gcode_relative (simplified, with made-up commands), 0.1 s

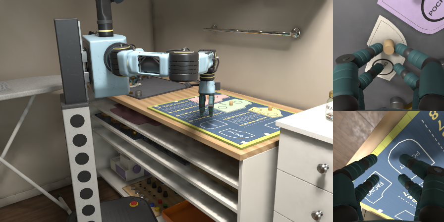R 403 -234 87, 0 0 -100, 50 86 0, 32, tips 19 -24 131, 19 24 131, -19 24 131, -19 -24 131. L 300 704 31, 4 5 -100, -76 65 0, 16, tips 19 17 131, 19 -16 131, -19 -16 131, -19 16 131. Base. Camera -150 -1396 506, 29 91 -31, 95 -32 -4

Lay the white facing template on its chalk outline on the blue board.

T1 G91 G1 X0.0 Y0.0 Z0.0 A0.0 B0.0 C0.0 S31.9
T2 G91 G1 X0.0 Y0.0 Z0.0 A0.0 B0.0 C0.0 S13.8
T2 M100 (thumb) 0.0 3.6 0.1
T2 M100 (index) 0.0 -4.4 -0.9
